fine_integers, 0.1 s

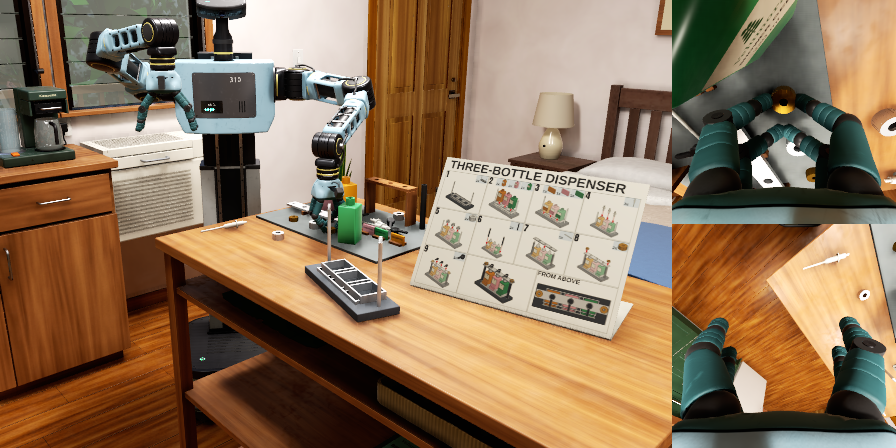R 555 -127 308, 0 0 -100, 0 100 0, 112, tips 19 -66 131, 19 66 131, -19 66 131, -19 -66 131. L 550 278 28, -1 1 -100, 25 -97 -1, 19, tips 19 17 130, 19 -18 130, -19 -5 126, -19 5 126. Base. Camera 2141 81 548, -94 13 -31, 13 99 1
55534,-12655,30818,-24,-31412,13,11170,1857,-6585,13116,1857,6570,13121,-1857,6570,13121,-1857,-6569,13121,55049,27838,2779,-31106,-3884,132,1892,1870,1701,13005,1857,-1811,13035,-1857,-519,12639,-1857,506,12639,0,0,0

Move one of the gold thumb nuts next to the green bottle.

55517,-12657,30828,-24,-31402,27,11170,1857,-6583,13117,1857,6567,13123,-1857,6567,13123,-1857,-6567,13123,55034,27852,2192,-31133,-3877,155,383,1872,-305,12107,1857,1585,11136,-1857,1283,11538,-1857,-1297,11537,-8,-4,1
